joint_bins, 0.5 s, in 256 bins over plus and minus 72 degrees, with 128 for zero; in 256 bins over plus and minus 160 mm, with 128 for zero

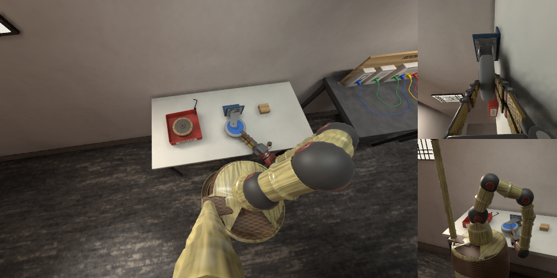R joints 58 24 84 80 -100 -89 -98, 385 -49 876, 74 67 0, 0 0 -100, 38. Torso joints 266. Camera 31 186 1732, 36 -1 -93, -3 -100 0

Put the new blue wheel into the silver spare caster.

123 128 128 128 133 127 128 1 128
